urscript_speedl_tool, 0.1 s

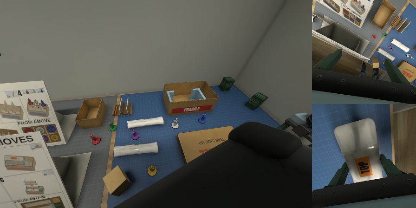R 557 427 196, 0 100 0, 15 0 -99, 78. L -378 74 189, 0 100 0, 90 0 44, 110. Base. Head -26 46. Camera 500, 0 72 70, 100 0 0

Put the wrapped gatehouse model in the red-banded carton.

speedl(in_tool([0.000, 0.000, -0.140, 0.00, 0.00, 0.00]), a=5) # right
rq_move(88) # right
speedl(in_tool([0.000, 0.000, 0.000, 0.00, 0.00, 0.00]), a=5) # left
rq_move(0) # left
set_base([0.000, 0.000, 0.00])
set_head([0.00, 0.00])
